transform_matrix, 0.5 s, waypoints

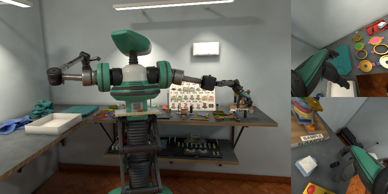R 135 -881 89, 1 1 -100, -1 -100 -1, 80, tips 15 -1 124, 24 94 125, 7 94 125, -10 40 66, -21 39 59. L 398 332 336, 0 1 -100, -100 -1 0, 96, tips 15 12 123, 21 -106 124, 4 -106 125, -13 -107 122, -28 -104 102. Base. Camera -1461 141 523, 97 -14 -19, -15 -99 -3
right matrix: 1.000 -0.010 0.014 0.135 -0.010 -1.000 0.011 -0.881 0.013 -0.011 -1.000 0.089; gripper: 0.080; thumb: 0.015 -0.001 0.124; index: 0.024 0.094 0.125; middle: 0.007 0.094 0.125; ring: -0.010 0.040 0.066; little: -0.021 0.039 0.059
left matrix: 0.010 -1.000 -0.004 0.398 -1.000 -0.010 0.012 0.332 -0.012 0.004 -1.000 0.336; gripper: 0.096; thumb: 0.015 0.012 0.123; index: 0.021 -0.106 0.124; middle: 0.004 -0.106 0.125; ring: -0.013 -0.107 0.122; little: -0.028 -0.104 0.102
base: 0.000 0.000 0.000

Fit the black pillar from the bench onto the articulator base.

right matrix: 0.999 -0.033 0.014 0.130 -0.033 -0.999 0.001 -0.892 0.014 -0.001 -1.000 0.085; index: 0.024 0.095 0.125; middle: 0.007 0.095 0.125; ring: -0.010 0.040 0.065; little: -0.021 0.039 0.060
